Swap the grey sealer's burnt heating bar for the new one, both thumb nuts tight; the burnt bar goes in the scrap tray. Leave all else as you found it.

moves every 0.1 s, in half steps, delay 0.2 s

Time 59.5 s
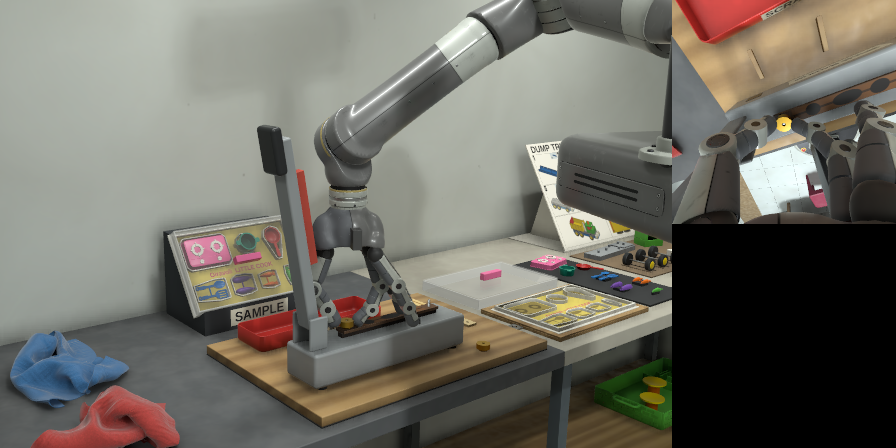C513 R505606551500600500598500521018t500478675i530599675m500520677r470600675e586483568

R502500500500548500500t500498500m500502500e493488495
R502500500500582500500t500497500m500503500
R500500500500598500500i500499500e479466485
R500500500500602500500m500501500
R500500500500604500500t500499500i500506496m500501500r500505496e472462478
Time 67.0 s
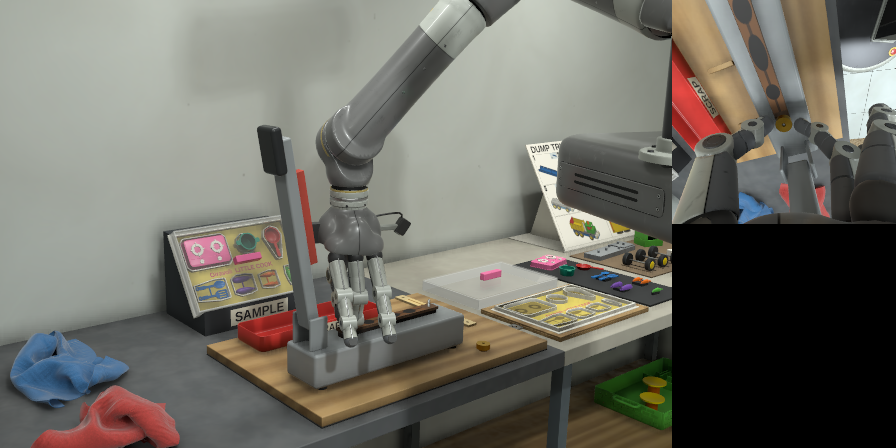C513 R505606551500600501513501401028t500473676i530618663m500525678r470620661e574466559

Rr500503497
hold
Rt500504500m500496500
R500500500500492500500
R500500500500486500500t500504500m500496500
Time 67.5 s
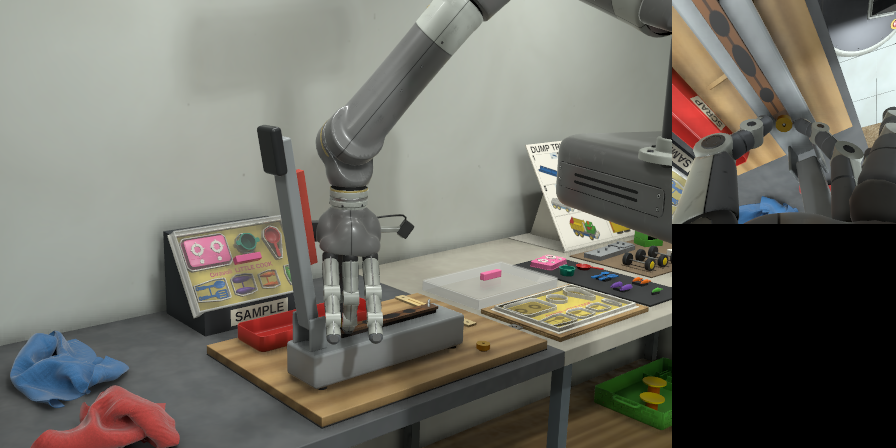C513 R505606551500600500507501400028t500473676i530624657m500524678r470624657e573466558

R500500500500484500500t500500501m500499500
R500500500500470500500t500503499i500498502m500494498r500498502e515516514
R500500500500436500500t500507498i500493506m500489497r500493505
R502500502500408500500t500510497m500486495r500493506
R500498502500398500500t500509497i500492506r500492506e533536525
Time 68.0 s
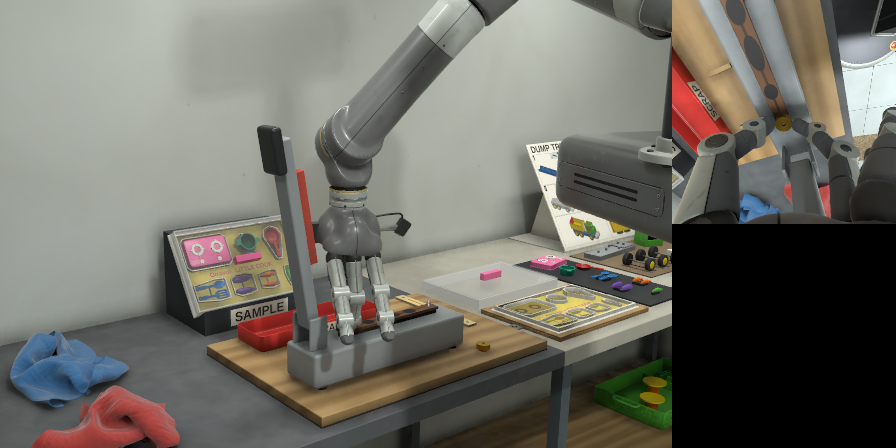C513 R505606551500600500547500412020t500477675i530621660m500520677r470620661e576469561

R500500500500396500500t500509497i500492506m500486495r500492506
R500500502500398500500i500492506r500492506
R500500500500398500500i500492505r500492505e525536518
R500500500500398500500i500492505r500492505
R500500502500416500500i500492505r500492505e525530514
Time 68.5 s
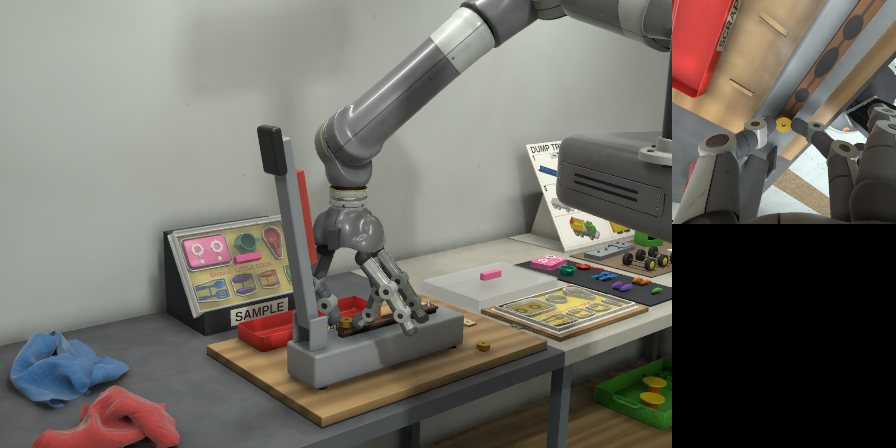C513 R505606551500600500598500482019t500478675i530610668m500520677r470610668e584479567

R500500500500456500500i500492505r500492505
R500500500500488500500i500493504r500492504
hold
Rr500495502
R500500500500504500500t500505498m500492497r500499501
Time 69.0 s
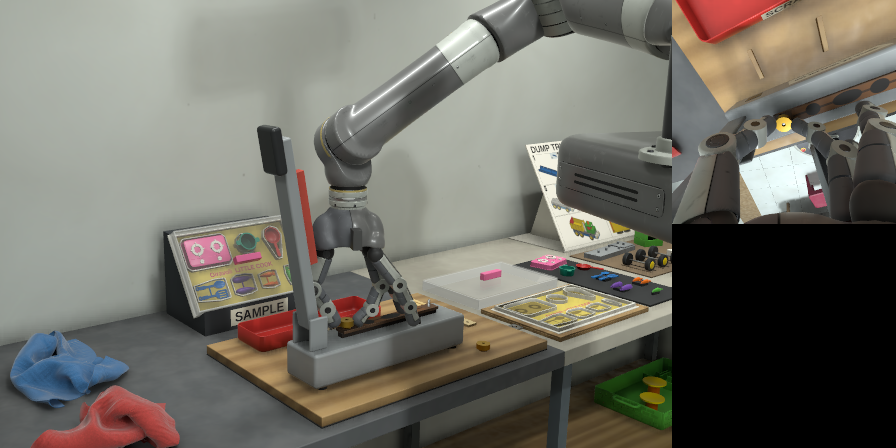C513 R505606551500600500598500521019t500478675i530599675m500519677r470597675e586484569

R500500500500508500500t500501500i500501500m500499500r500502499
R500500500500524500500t500499500i500501499m500501500r500503499
R500500500500562500500t500497500m500502500e491480493
R500500500500592500500t500497500m500503500
R500500500500600500500i500501500m500502500
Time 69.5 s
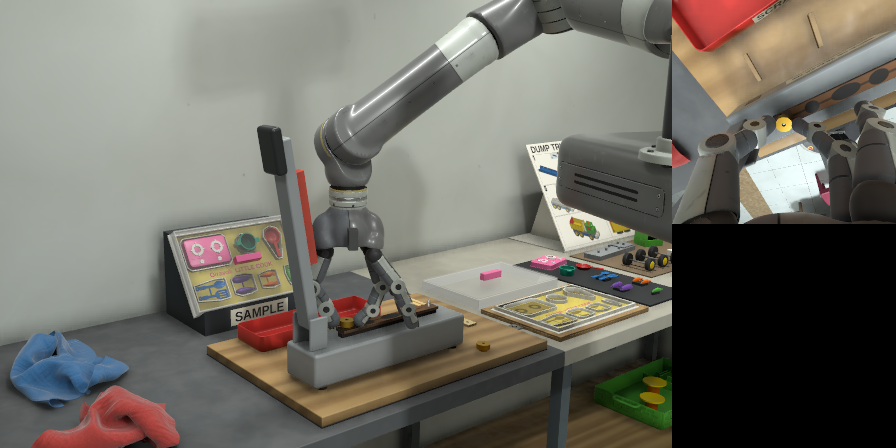C513 R505606551500600500600500496022t500476676i530599674m500521678r470600674e585481568

R502498500500602500500e477464482
R502498500500602500500t500499500i500511494m500501500r500511493
R500500500500602500500i500515491m500501500r500516490e472466478
R498500498500604500500t500499500i500517488m500501500r500516490
R500500500500598500500i500514489m500501500r500514490
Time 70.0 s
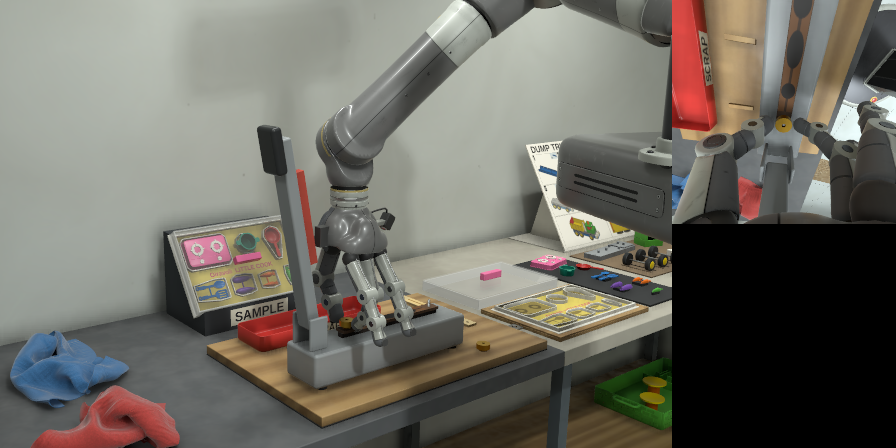C513 R505606551499600500552500415027t500474676i530609669m500524678r470608669e578471562

R502498500500560500500r500510492e485482486
R502498500500520498500i500506495
hold
R500500500500498500500i500502498r500502498
hold
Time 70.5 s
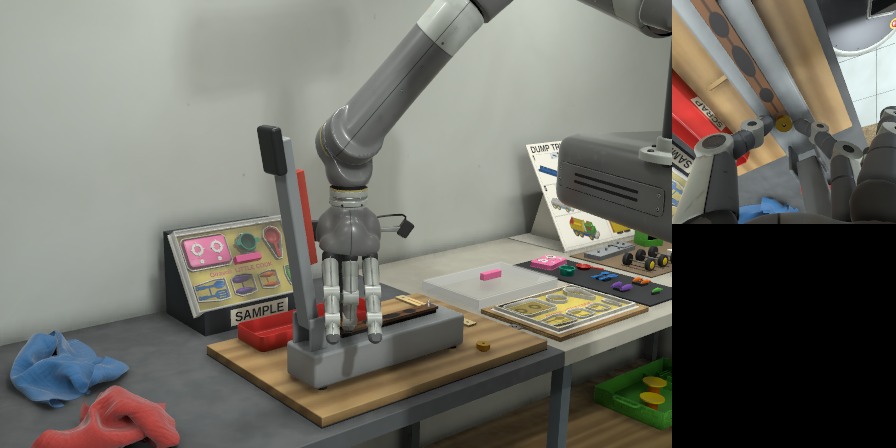C513 R505606551500600500506500400028t500473676i530624658m500525678r470623658e574466559

R500500500t500504500m500496500
R500500500500494500500t500505500
R500500500500488500500m500496500
R500500500500484500500t500502499i500503497m500497499r500499501
R500500500500476500500t500505498i500500499m500491497r500495504
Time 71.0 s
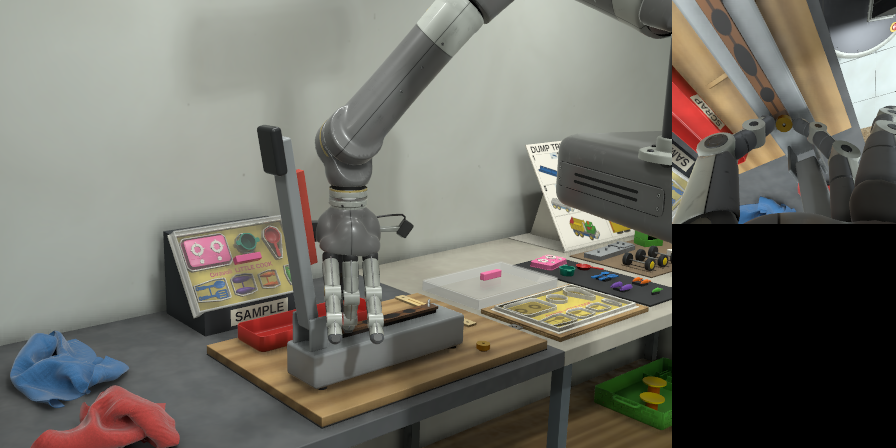C513 R505606551500600500512500401022t500477676i530621660m500522678r470624657e574467559

R500500500500446500500t500508497i500496503m500486495r500493506
R500500500500414500500t500509497i500493505r500492506
R500498500500400500500t500509497i500494504m500487495r500492506e533538527
R500500502500398500500i500496503r500492506
R500500500500398500500r500492505
